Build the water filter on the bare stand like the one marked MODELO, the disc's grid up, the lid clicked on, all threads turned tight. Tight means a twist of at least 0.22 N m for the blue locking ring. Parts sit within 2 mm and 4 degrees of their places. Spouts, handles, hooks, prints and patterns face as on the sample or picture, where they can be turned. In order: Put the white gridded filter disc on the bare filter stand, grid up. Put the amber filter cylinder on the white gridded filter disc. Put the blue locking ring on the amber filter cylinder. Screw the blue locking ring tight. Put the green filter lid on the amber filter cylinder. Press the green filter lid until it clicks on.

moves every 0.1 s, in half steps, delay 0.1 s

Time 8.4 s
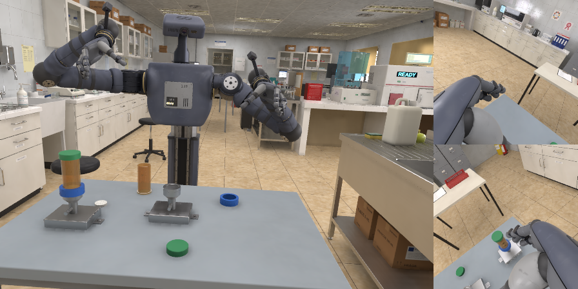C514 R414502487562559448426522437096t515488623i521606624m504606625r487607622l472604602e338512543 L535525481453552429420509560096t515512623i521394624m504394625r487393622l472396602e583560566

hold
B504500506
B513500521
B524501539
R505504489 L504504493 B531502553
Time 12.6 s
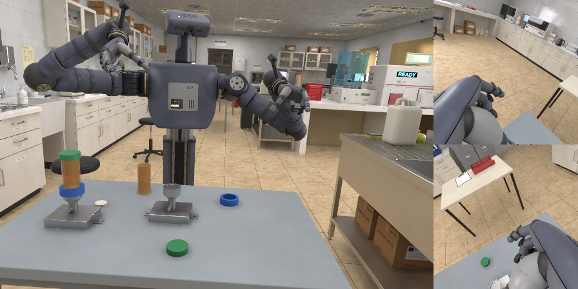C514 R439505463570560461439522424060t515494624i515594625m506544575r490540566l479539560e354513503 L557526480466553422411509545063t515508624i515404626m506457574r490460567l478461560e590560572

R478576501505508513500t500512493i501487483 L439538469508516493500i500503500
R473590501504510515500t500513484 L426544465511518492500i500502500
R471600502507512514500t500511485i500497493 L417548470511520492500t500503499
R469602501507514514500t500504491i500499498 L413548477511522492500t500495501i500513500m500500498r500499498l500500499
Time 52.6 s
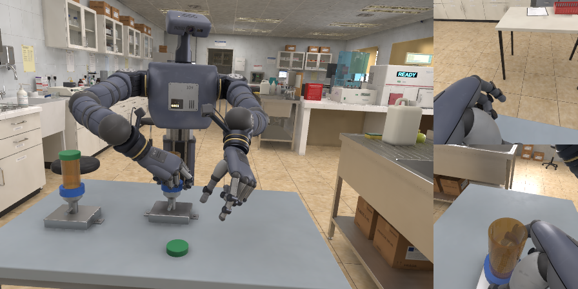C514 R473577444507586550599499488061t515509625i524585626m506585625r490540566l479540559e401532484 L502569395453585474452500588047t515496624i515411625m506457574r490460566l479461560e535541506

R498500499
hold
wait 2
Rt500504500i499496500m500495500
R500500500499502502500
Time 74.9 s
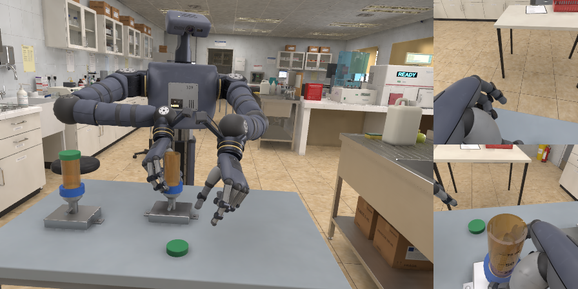C514 R472578444544586473448500415055t516511625i525581625m507582625r490542556l478542550e384537489 L498575398453585474453500588041t515492624i515416625m506457574r490460566l479461560e536545508

R496496503t500491499i500509500m499508500r500498502l500500503 L457564531t500501500i500498500l500500501
R491494505t499495500i499506500m499506500r500499506l500499503 L464554525m500500501r500500501l500500501
R484492510t499498500i499501500m500501500r500499505l501498506 L476538518
R476488518t500502501m500498500l500499503 L484522510
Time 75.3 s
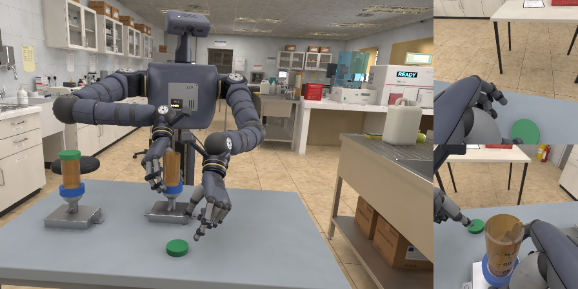C514 R471577445544586473448500415069t515505624i524588626m506589625r490540559l478542553e383536489 L489589404453585474452500588038t515490625i515417626m506456574r490460566l479461560e534554511

R468482525t500502500r500500502l501498504 L493508506
R463480536t500499500i500502500m500502500r500500502
R466480550m500502500r500500502l501499503e464484512
R471482566502498501500r500500502l500500502 L500500500
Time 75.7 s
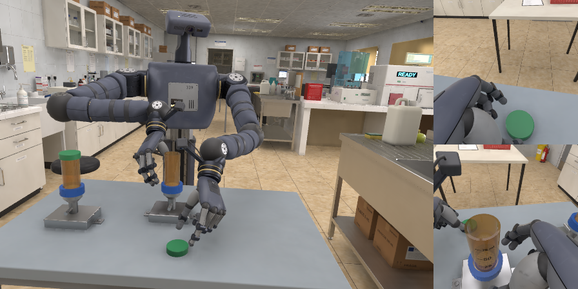C514 R465574450544586473448500415066t515506624i524587626m506588625r490540563l479539557e377535491 L487592405453585474452500588039t515490625i515416625m506457574r490460566l478461560e533556512

R477484582501496503500r500500502
R484488592r500500502
R488490583501498503500e500502500
R492492569e506498496
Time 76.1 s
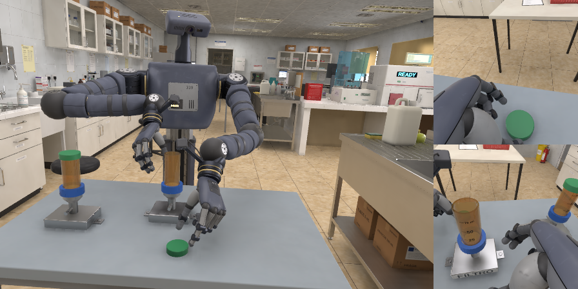C514 R460571467544586474449500414069t515505624i524589626m506589625r490540565l479539559e372534493 L487592405453585474452500588039t515490625i515416625m506457574r490460566l478461560e533556512

R497494549502498501500
R499498530502498501500
R499500513
hold
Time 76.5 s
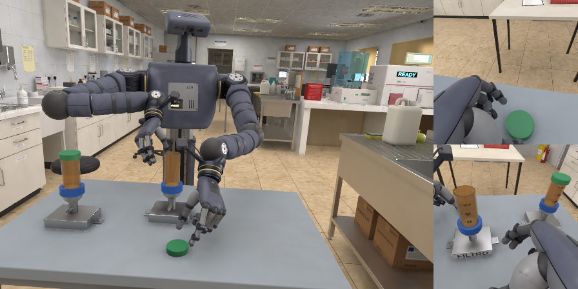C514 R458569478543587475450500413069t515505624i524589626m506589625r490540566l479539559e373534493 L487592405453585474452500588039t515490625i515416625m506457574r490460566l478461560e533556512

R500500500
hold
L500500500
L498504499
L493510497
L487520494
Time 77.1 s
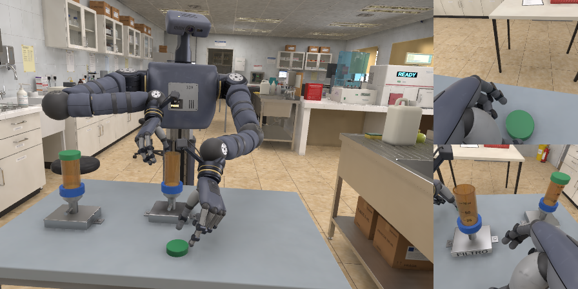C514 R458569478543587476451500413069t515505624i524589626m506589625r490540566l479539559e373534493 L487592405453585474452500588039t515490625i515416625m506457574r490460566l478461560e533556512

L485526493
L485524493
L487520494
L493514497
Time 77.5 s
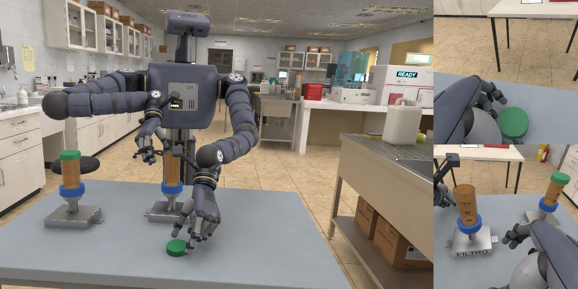C514 R458569478543587476451500413069t515505624i524589626m506589625r490540566l479539559e373534493 L484597404453585475453500588039t515490625i515416625m506457574r490460566l478461560e529556512

L496508498
L500504500
hold
hold
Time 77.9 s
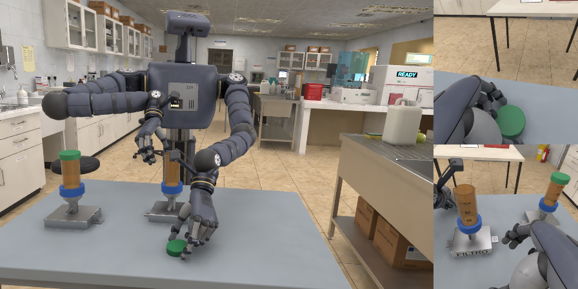C514 R458569478543587476451500413069t515505624i524589626m506589625r490540566l479539559e373534492 L483599403453585474453500588039t516490625i515416625m506457574r490460566l478461560e527556511

Lt500491500i500508500
Lt500487500i500512500
Lt499488500i500512500
Lt499500500i500501500
Lt500493498i501509498m500500499r500500499l500500499
Lt500483496i502518496m500500497r500500497l501500497
Lt501477495i503523495
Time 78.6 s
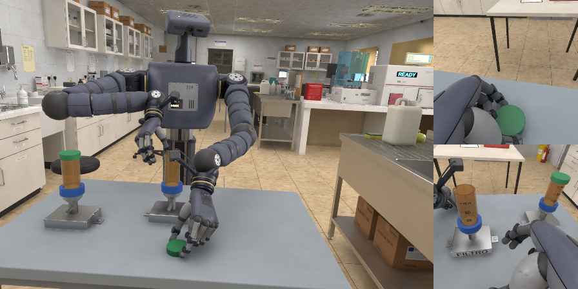C514 R458569478543587476451500413069t515505624i524589626m506589625r490540566l479539559e373534493 L483599403453585474452500588029t516484624i515424625m506457573r490460565l479461559e527556511

Li502521495m500500497r500500497l501499497
Lt501476495i502523495m500500497r500500497l501500497
Lm500500497l500500498
Lm500500497r500500497l500500498
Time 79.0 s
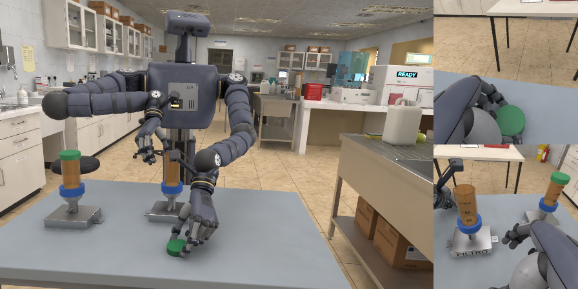C514 R458569478543587476451500413069t515505624i524589626m506589625r490540566l479539559e373534493 L483599403453585474452500588028t516484624i515425625m506457569r490460561l479461555e527556511

hold
Lm500500497r500499497l500499498
hold
Lm500500497r500499498l500499498
hold
L500498500
L502494501m500499499r499499499l500499499
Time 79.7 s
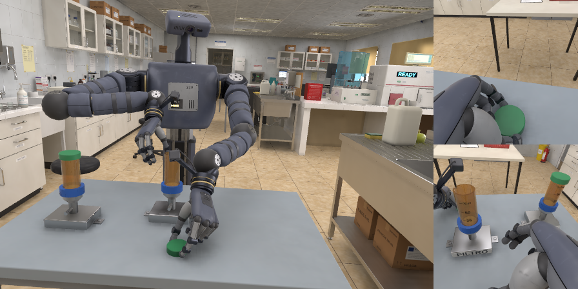C514 R458569478543587476451500413069t515505624i524589626m506589625r490540566l479539559e373534493 L483599403453585474452500588028t516484624i515425625m506456564r490459557l478459552e527556511

L507484503
L516472512500502500500e534498503
L530462521m500499499r500498499
L546454530500504500500
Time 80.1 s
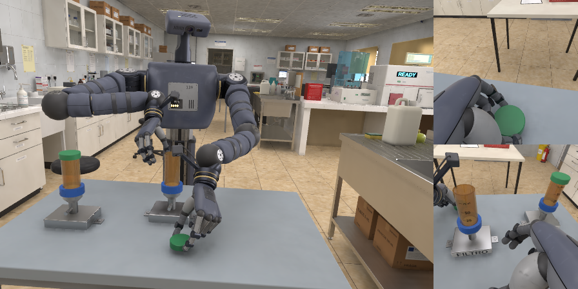C514 R458569478543587476451500413069t515505624i524589626m506589625r490540566l479539559e373534493 L485595405453585475453501588029t516484624i515425625m506455563r490458556l478458551e530556512

L554446541502506501500
L559440549502508501500
L553436558500508500500
L542434561500508500500
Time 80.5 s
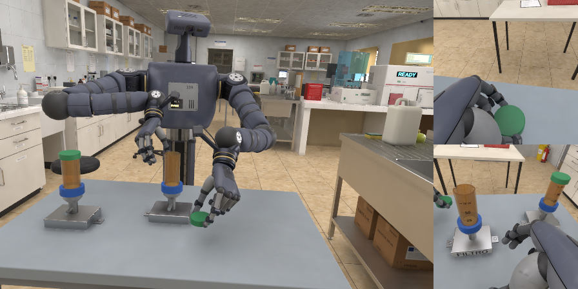C514 R458569478543587476451500413069t515505624i524589626m506589625r490540566l479539559e373534493 L498581415452585477457501590029t516484624i515425625m506455562r490457556l478458551e550558518

L526430567500508500500e565488526
L512426569502508501500e556484522
L494428570502508501500e542482515
L477430569502508501500
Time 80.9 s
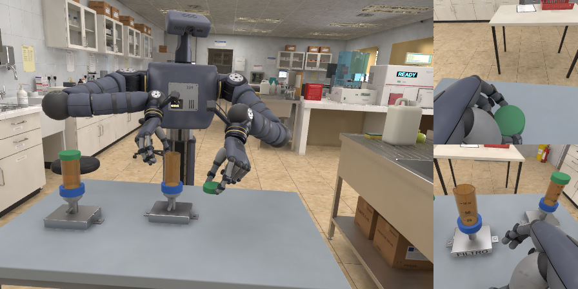C514 R458569478543587476451500413069t515505624i524589626m506589625r490540566l479539559e373534493 L502568428451585479461500592029t516484624i515425625m506455562r490457556l478458551e560556523

L463434566500508500500
L449438562500508500500
L446446554502506501500
L449456543502506501500
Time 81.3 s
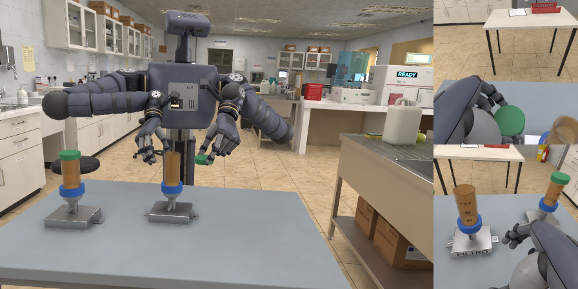C514 R458569478543587476451500413069t515505624i524589626m506589625r490540566l479539559e373534493 L493555442450585481466501594029t516484624i515425625m506455562r490457556l478458551e563553523

L461468531
L475478521500504500500
L488488512
L496496505
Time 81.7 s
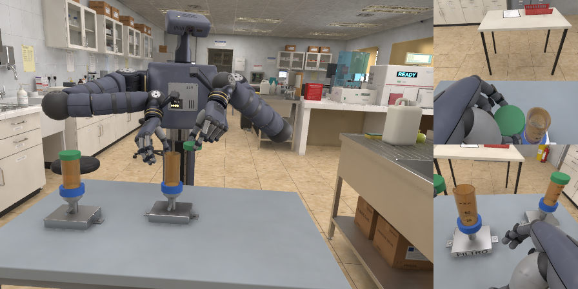C514 R458569478543587476451500413069t515505624i524589626m506589625r490540566l479539559e373534493 L486549448450585483468500595029t516484624i515425625m506455562r490457556l478458551e560551520

hold
hold
L493502497
L485502495
L469504490
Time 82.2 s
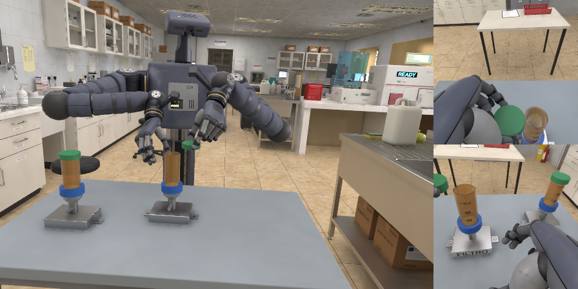C514 R458569478543587476451500413069t515505624i524589626m506589625r490540566l479539559e373534492 L485549448450585483469500595029t516484624i515425625m506455562r490457556l478458551e559551519

L458506487
L456508486
L459510488
L471510491
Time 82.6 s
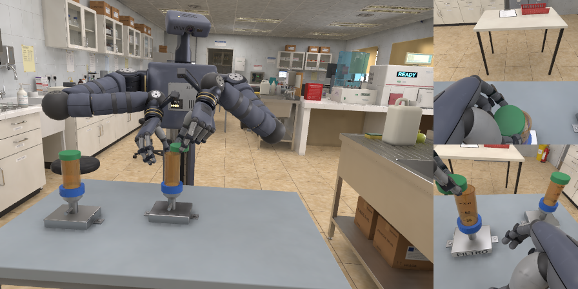C514 R458569478543587476451500413069t515505624i524589626m506589625r490540566l479539559e373534492 L477551445450585483469500595029t516484624i515425625m506455562r490457556l478458551e553551516

L483512494t500476495e491500496
L493514497
L498512499
L500512500
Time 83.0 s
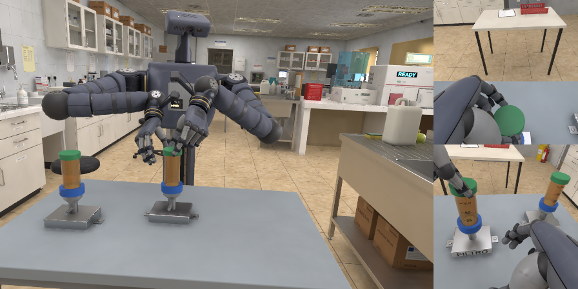C514 R458569478543587476451500413069t515505624i524589626m506589625r490540566l479539559e373534492 L473553444450585483469500595029t514483624i515425625m506455562r490457556l478458551e550551515

L500512500
L500508500
L500506500
hold
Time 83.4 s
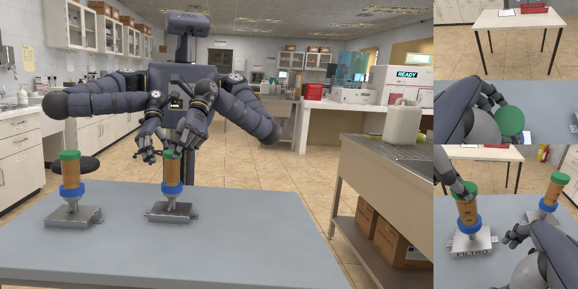C514 R458569478543587476451500413069t515505624i524589626m506589625r490540566l479539559e373534492 L473555444449585483469500595029t514483624i515425625m506455562r490457556l478458551e550552515

hold
L500500500500500500500
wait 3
Lt502479496i503520495
Lt501491499i501509499
Lt500501500i500499500
